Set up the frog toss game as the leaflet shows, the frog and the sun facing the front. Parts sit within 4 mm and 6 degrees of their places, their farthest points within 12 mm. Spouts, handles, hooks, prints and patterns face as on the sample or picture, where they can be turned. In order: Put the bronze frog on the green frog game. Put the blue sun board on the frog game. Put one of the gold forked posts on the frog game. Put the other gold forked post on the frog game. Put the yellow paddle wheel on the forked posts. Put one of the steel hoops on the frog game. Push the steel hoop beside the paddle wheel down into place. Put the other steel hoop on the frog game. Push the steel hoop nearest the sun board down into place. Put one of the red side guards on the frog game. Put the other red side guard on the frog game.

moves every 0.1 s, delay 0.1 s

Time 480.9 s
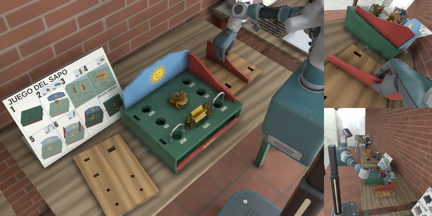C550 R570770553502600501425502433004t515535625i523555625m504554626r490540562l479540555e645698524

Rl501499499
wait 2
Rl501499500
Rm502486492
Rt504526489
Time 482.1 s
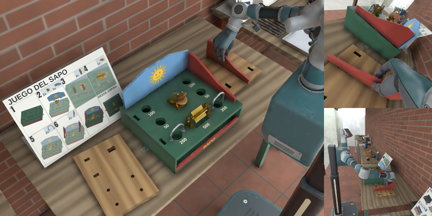C550 R570770553502600501425502433004t516535625i523555625m509554626r490540560l480538554e646697524

R500474498
R501467499
R500457499e504486501
R500448498e504484501
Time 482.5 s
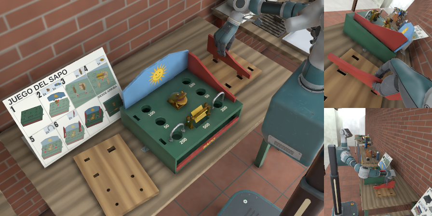C550 R570758553502600501425502434004t517535625i523555625m509554626r490540560l480538554e648693524

R500444498e504485500
R501444498e501486501
R499445497e499487501
R497446494e496487502
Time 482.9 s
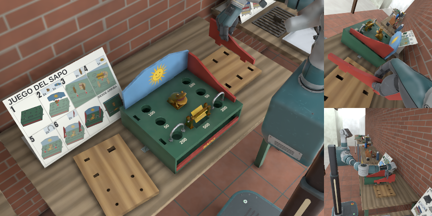C550 R570734553501600501425501434004t517535625i523555625m509554626r490540560l480538554e650686524

R491449486e495488502
R485454476e493490502
R479465467e491491502
R473477460
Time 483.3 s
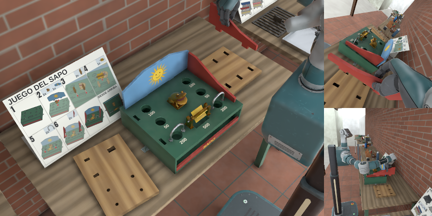C550 R565713546501600501425501434004t517535625i523555625m509554626r490540560l480538554e647681525

R470488456
R469495455
R469499454
R469500453e480499504
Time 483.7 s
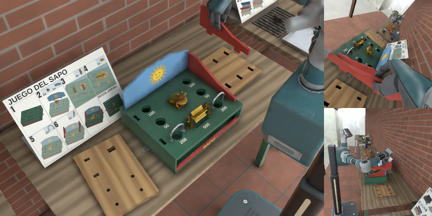C550 R551709528502600500425502434004t517535625i523555625m509554626r490540560l480538554e640681526

R469500454e479496503
R469499454
R469499454
R469499454
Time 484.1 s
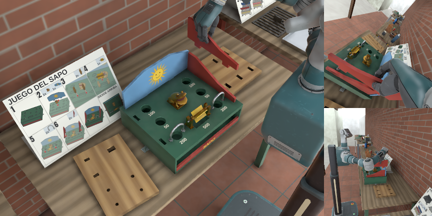C550 R538709508502600500425501434004t517535625i523555625m509554626r490540560l480538554e629679528

R469500454
R469499454500499501500e463494498
R469499453e461493496
R469499453e460494494
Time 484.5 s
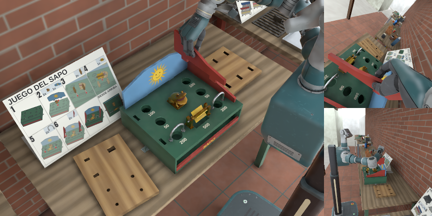C550 R523709489501600500426501433004t517535625i523555625m509554626r490540560l480538554e612677527

R469500454499500500500e460496492
R469499455e459494489
R469499454e458494486
R469499454e458494483
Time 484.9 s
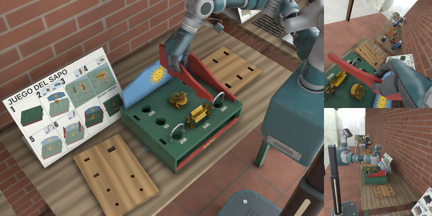C550 R509709469502600500426501433004t517535625i523555625m509554626r490540560l480538554e593674522

R469502455e458496480
R468507457500500501500e460498478
R467517463
R468528472
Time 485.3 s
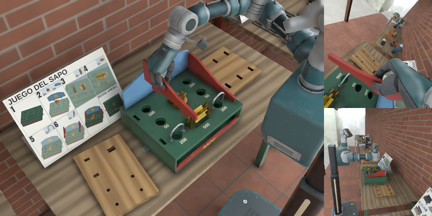C550 R495711451501600500426501433004t517535625i523555625m509554626r490540560l480538554e575673513

R472539486
R477545498
R484545507e492525494
R489539510e497521497
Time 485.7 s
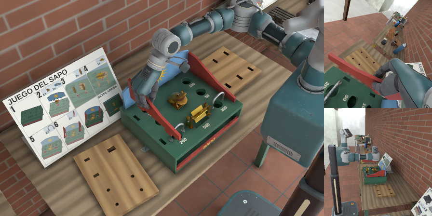C550 R483728446501600500426501433004t517535625i523555625m509554626r490540560l480538554e568683507

R493528508e500516499
R496518504
R498508502
hold
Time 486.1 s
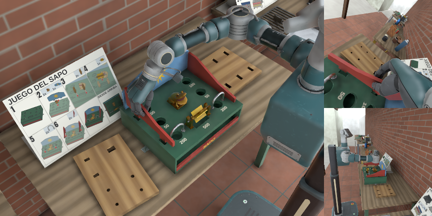C550 R481740450501600500426500433004t517535625i523555625m509554626r490540560l480538554e568688507

hold
hold
R500500499500499501500
R500501501500498502500
R500502502500498502500
